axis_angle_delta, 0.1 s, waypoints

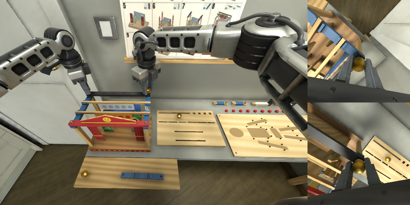R 518 -32 246, 0 0 -100, 64 -77 0, 26. L 555 237 244, 0 0 -100, 93 36 0, 26. Base. Head -7 47. Camera 119 -10 592, 68 -8 -73, -12 -99 0

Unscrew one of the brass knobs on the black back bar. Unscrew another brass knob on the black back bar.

right position: 0.0 0.0 -0.1; rotation: 0.24 -0.03 -0.97 2.1; gripper: 4.1
left position: 0.0 0.0 0.0; rotation: 0.00 0.00 -1.00 2.0; gripper: 4.1
base: 0.1 0.0 0.0
head: -0.7 0.0
